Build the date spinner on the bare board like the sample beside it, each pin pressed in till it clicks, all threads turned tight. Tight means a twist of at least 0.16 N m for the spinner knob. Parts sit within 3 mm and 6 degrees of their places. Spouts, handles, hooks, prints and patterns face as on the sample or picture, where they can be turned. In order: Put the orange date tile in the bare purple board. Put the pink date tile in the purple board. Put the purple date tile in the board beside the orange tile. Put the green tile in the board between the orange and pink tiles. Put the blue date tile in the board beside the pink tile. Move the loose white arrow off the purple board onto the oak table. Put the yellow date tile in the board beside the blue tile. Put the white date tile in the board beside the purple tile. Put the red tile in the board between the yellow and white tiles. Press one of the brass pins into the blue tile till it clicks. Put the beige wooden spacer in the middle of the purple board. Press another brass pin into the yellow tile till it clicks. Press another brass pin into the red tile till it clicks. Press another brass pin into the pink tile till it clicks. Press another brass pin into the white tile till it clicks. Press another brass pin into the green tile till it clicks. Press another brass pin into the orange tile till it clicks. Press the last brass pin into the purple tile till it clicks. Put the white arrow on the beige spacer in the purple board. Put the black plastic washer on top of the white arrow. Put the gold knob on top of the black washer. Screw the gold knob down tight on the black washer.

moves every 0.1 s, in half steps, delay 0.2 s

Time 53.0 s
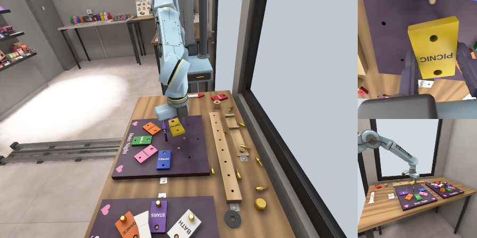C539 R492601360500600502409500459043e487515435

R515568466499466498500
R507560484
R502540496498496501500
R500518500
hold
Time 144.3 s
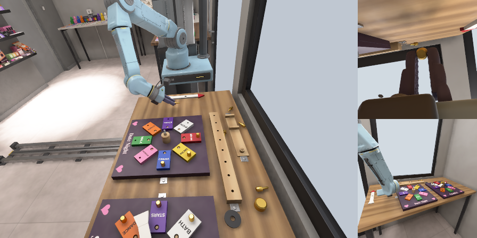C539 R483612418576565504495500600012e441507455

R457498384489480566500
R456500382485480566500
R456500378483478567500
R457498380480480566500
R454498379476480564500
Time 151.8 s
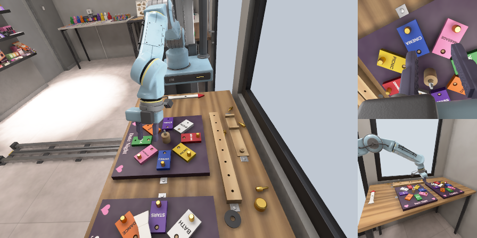C539 R475594340496597475400499509039e479524432

R564498556532410512500e529504495
R560496558531404519500
R557494553530400524500
R556496537526402529500
R554496518520402535500
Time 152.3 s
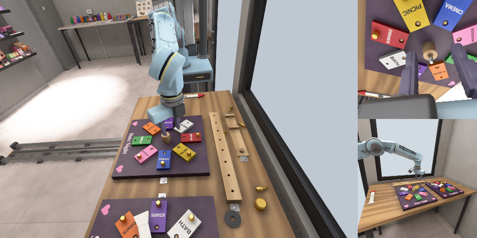C539 R491592353495600504428499431039e488524431

R553494495513400539500
R554494474503402537500
R557494451497400539500
R564492431489402538500
R570490412482404533500
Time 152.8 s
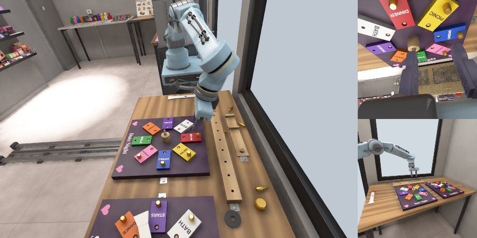C539 R505591354462593498505500400039e504525432

R576488399476400530500
R583490395470402524500
R588492392467404519500
R590494396467410512500
R581500408471420505500
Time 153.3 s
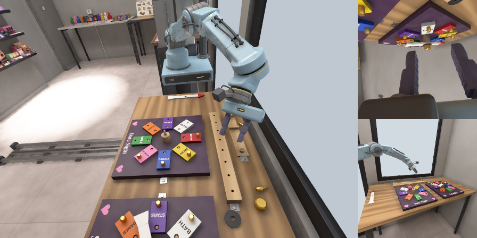C539 R525588330462573443584501445039e515529433

R557508433477444499500
R528514461485470497500
R511510482492488498500
hold
hold
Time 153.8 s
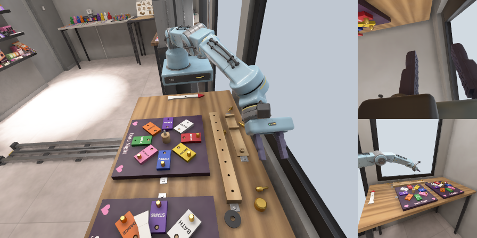C539 R543589310502556417600501503039e513547427

hold
hold
R497510499e495510498
R500524500e495526498
R500540500e497540499
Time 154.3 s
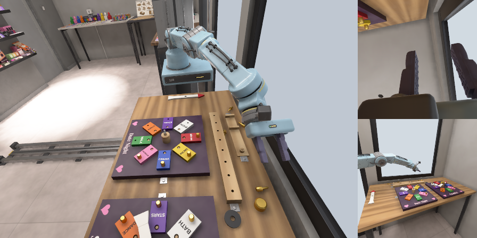C539 R543590309504554416600501505039e513548427

R500546500e500544500
R500554500e500550500
R500554500e500548500
R500546500e500544500
R500538500e500542500
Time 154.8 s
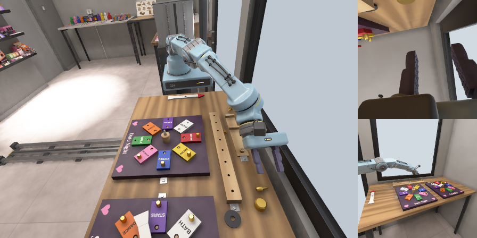C539 R543604309504555416600500504039e512561427

R500542500e500544500
R500544500e500544500
R500540500e500542500
R500530500e500536500
R500510500
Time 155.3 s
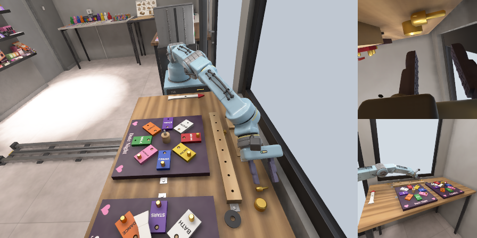C539 R543615309504555416600500504039e512571427

hold
hold
hold
hold
R500514500502498499504
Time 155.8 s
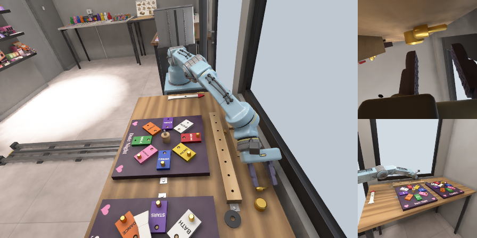C539 R543617309504555416600500504039e512575427

R500526500
R500530500
R503524501
R503516501
hold
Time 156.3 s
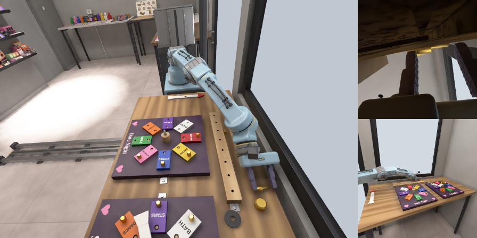C539 R543622309505555417600500505043e512578427

hold
R500500500500500500481
hold
hold
hold
hold
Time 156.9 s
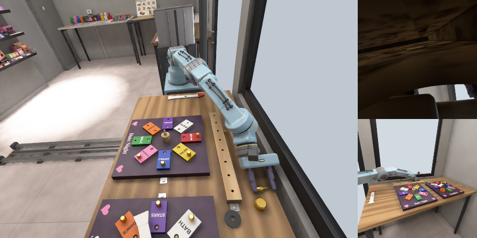C539 R543623309505555417600500505036e513579427

hold
hold
hold
R500498500
R500486500e503488498
R500470500e503472498
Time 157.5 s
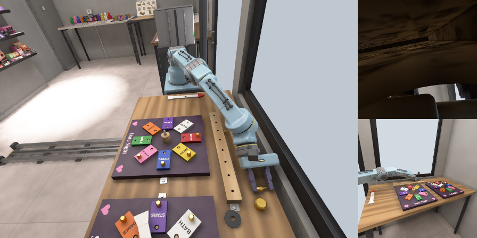C539 R543623309505555417600500505034e513579427

R500456500e502460499
R500452500e497456499
R500456500e500460500
R500466500e502468499
R502470499e502470499
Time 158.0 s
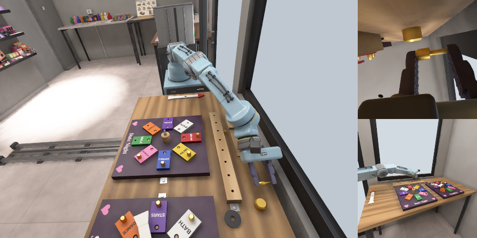C539 R544614309505555417600500505034e513571427

R500464500e500462500
R498458501e499458498
R500468500e500468500
R500468500e499466498
R500462500e502460499
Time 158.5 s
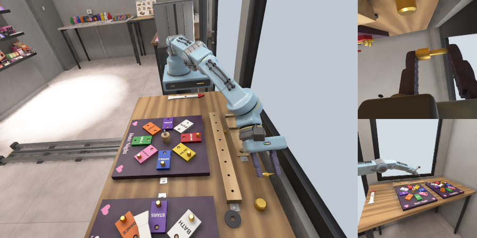C539 R543604309505555417600500505034e513560427

R498466501e502464499
R500482500e501478497
Re501492497
hold
hold
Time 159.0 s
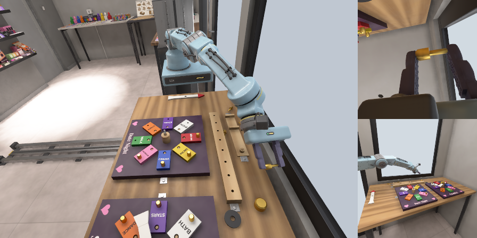C539 R543596309505555417600500505034e513552427

hold
hold
R493500516504508500500
R483502535510520501500
R469502559518538499500
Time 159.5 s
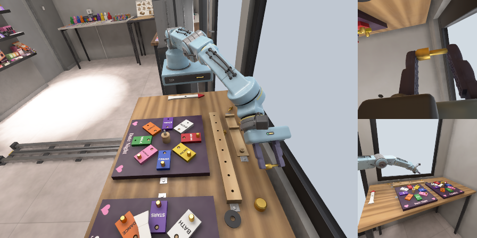C539 R543596309504556417600500504034e513552427

R455506583528554496500
R445506605535566492500
R440506617538574485500e496432521
R441508623538576481500e482438517
R442508625535576476500
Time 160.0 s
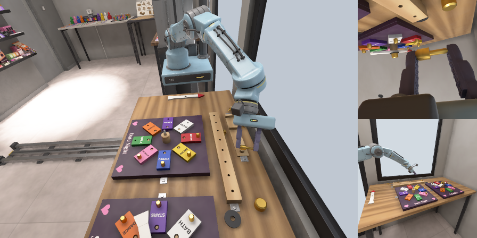C539 R532597331473573438591499459034e516532432

R446506627530578472500
R447506626525578467500
R450504623520580466500
R449504625514584467500
R453502623506592474500
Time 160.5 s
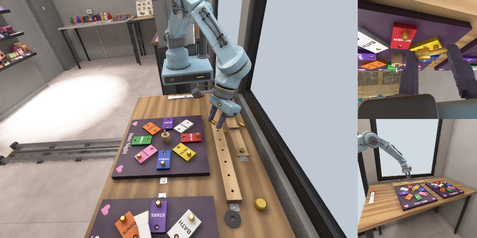C539 R515599368468594488533499406034e503510439

R457502619501600486500
R459502610503606501500
R466502598510604513500
R472502589518604520500
R480500583527602524500
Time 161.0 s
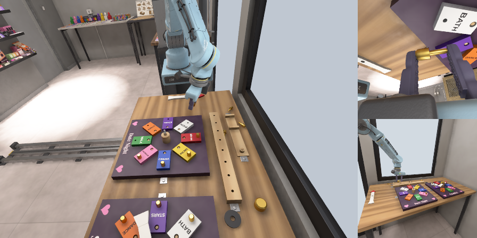C539 R503600399478596516443500418034e496495449

R487500574538598522500
R494498566546594516500
R496498562551596508500
R500500557551596501500e442534471
R505516553548590491500
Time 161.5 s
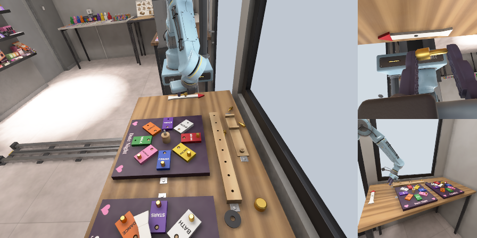C539 R500599418493581558401500488034e496499446

R504538544542580485500
R503564526527554487500
R501580511512526493500
R502570503502510496500
R500546500
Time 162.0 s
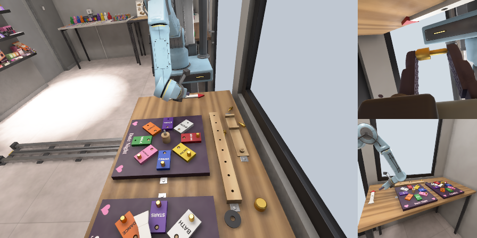C539 R501612430545554571416499554034e480514436

R500524500500500500500
R501508497
hold
R500500500
hold
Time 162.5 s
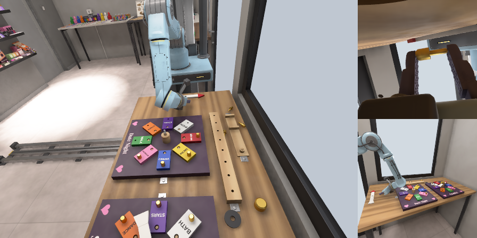C539 R501618430546554570416499555034e480519434

R498504501
R497508499
R497512499
R498514501
R500514500
R500512500
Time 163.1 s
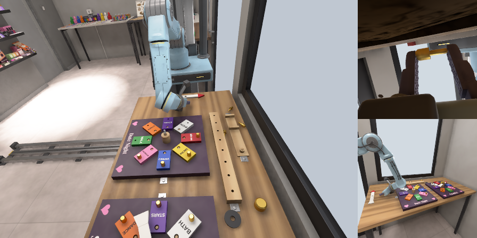C539 R500620430546554570416499555034e479520433

R500508500
hold
hold
R500500500
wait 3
R500500500500500500510
R500500500500500500507
hold
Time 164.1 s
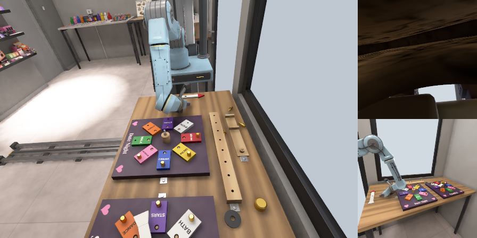C539 R500622430546554571416499555034e479522432

hold
hold
hold
R500486500
R501470497500498500500
R500454500500484500500
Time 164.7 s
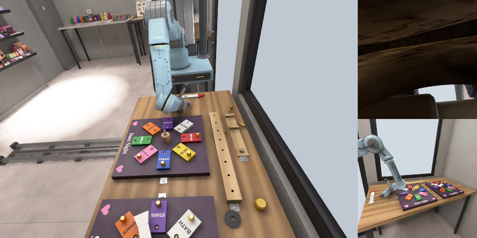C539 R500622430546554571416499555041e479522432

R500446504498466501500
R500462509497438499500
R497488511497414499482
R495504507497404502500
R495504507496404500500
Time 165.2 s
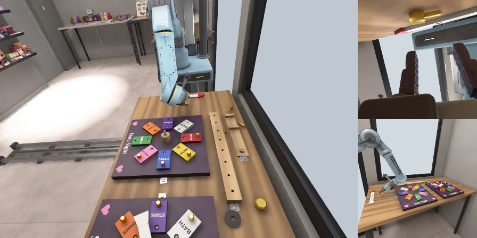C539 R500612431526555579405500531041e485515435

R494504506497404499500
R495506503497402499500
R497508499496406498500
R499512498496416498500
R501518497497442499500
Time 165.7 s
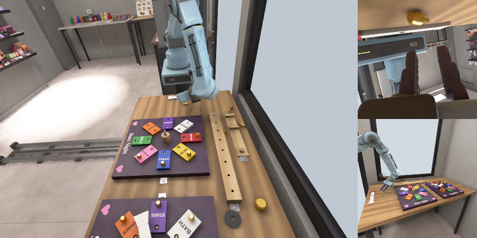C539 R498612432455558568417500444023e506513438

R502520499499468498500
R500514500500488500500
R500506500
hold
hold
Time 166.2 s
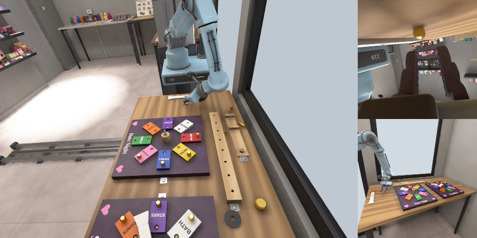C539 R498616432430560540451500413023e516511441

R501510502500504500500
R502522503500506500500
R500528500
R499526498
R497516499
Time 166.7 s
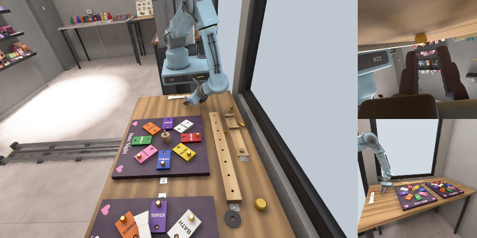C539 R499619432431560541449500414023e517514440

hold
hold
R500500500500500500483
hold
hold
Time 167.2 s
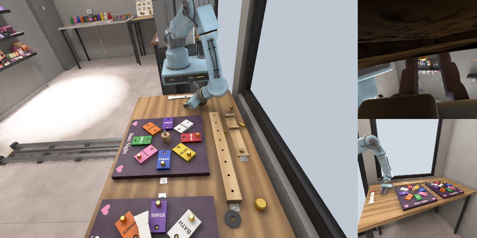C539 R498623432431560541449500414023e517517439

hold
hold
hold
hold
hold
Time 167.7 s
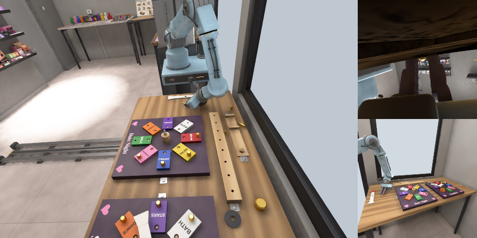C539 R498623432431560541449500414012e517517439

R500484500
R501466497499500498500
R501446490494500490500
R499436478488500479500
R497450451474500455500
R500470422463500434500
